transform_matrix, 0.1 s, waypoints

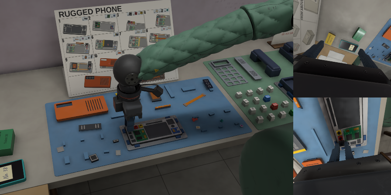R 690 -52 789, 0 -1 -100, -99 17 0, 16. L 784 424 997, 0 0 -100, 0 -100 0, 110. Camera 34 266 1506, 67 -38 -64, -47 -88 4
right matrix: -0.168 -0.986 0.001 0.690 -0.986 0.168 -0.008 -0.052 0.008 -0.002 -1.000 0.789; gripper: 0.016
left matrix: 1.000 0.000 -0.002 0.784 0.000 -1.000 0.000 0.424 -0.002 0.000 -1.000 0.997; gripper: 0.110

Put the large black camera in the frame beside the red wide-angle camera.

right matrix: -0.168 -0.986 0.001 0.689 -0.986 0.168 -0.009 -0.053 0.008 -0.002 -1.000 0.786; gripper: 0.013
left matrix: 1.000 0.000 -0.001 0.784 0.000 -1.000 0.001 0.424 -0.001 -0.001 -1.000 0.997
